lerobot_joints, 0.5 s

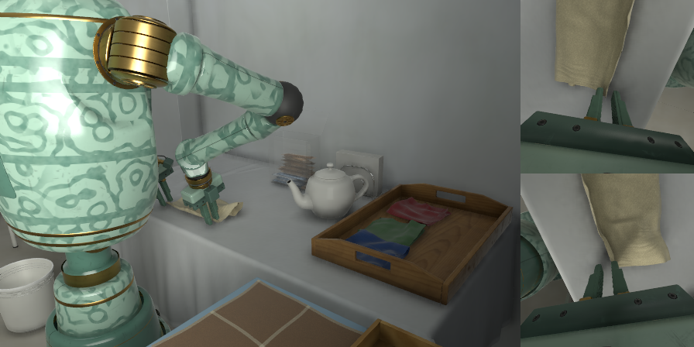R joints 76 15 -123 111 59 -80 50, 335 -33 20, 28 8 -96, 96 -1 28, 16. L joints 36 52 -77 123 49 -84 10, 336 193 19, 28 -8 -96, -96 -1 -28, 16. Torso joints 347. Base. Camera -332 -884 495, 68 66 -31, 69 -72 -5
{"right_j1.pos": 76.4, "right_j2.pos": 14.6, "right_j3.pos": -122.8, "right_j4.pos": 111.4, "right_j5.pos": 59.5, "right_j6.pos": -79.8, "right_j7.pos": 50.4, "right_grip.pos": 15, "left_j1.pos": 35.5, "left_j2.pos": 51.5, "left_j3.pos": -77.2, "left_j4.pos": 122.7, "left_j5.pos": 48.7, "left_j6.pos": -83.9, "left_j7.pos": 9.8, "left_grip.pos": 15, "t1.pos": 347.3, "forward.pos": 0.0, "left.pos": 0.0, "turn_left.pos": 0.0}

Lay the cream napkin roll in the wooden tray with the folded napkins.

{"right_j1.pos": 81.4, "right_j2.pos": 16.4, "right_j3.pos": -120.3, "right_j4.pos": 114.9, "right_j5.pos": 69.3, "right_j6.pos": -78.5, "right_j7.pos": 46.1, "right_grip.pos": 27, "left_j1.pos": 40.2, "left_j2.pos": 52.6, "left_j3.pos": -75.5, "left_j4.pos": 126.4, "left_j5.pos": 62.3, "left_j6.pos": -91.6, "left_j7.pos": 10.9, "left_grip.pos": 28, "t1.pos": 347.3, "forward.pos": 0.0, "left.pos": 0.0, "turn_left.pos": 0.0}
